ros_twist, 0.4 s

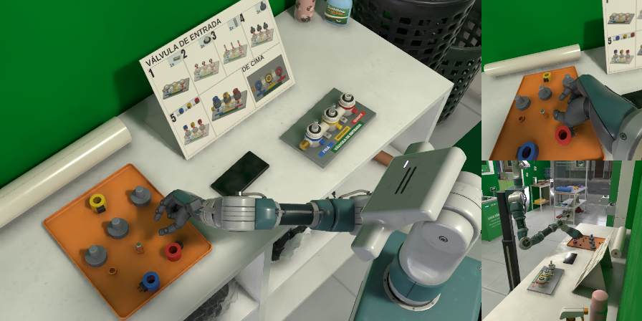R 570 -119 989, 52 51 -69, 70 -71 0, 13, tips 15 27 125, 15 67 125, 7 43 74, -10 40 66, -21 39 60. Base. Camera 147 392 2127, 23 -54 -81, -91 -41 1

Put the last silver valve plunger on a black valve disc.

twist: {linear: {x: 0.023, y: 0.045, z: -0.005}, angular: {x: 0.02, y: -0.02, z: 0.09}}
gripper: {position: 0.013}
thumb: {thumb_x: 0.000, thumb_y: 0.000, thumb_z: 0.000}
index: {index_x: 0.000, index_y: 0.000, index_z: 0.000}
middle: {middle_x: 0.000, middle_y: 0.000, middle_z: 0.000}
ring: {ring_x: 0.000, ring_y: 0.000, ring_z: 0.000}
little: {little_x: 0.000, little_y: 0.000, little_z: 0.000}
cmd_vel: {linear: {x: 0.000, y: 0.000}, angular: {z: 0.000}}
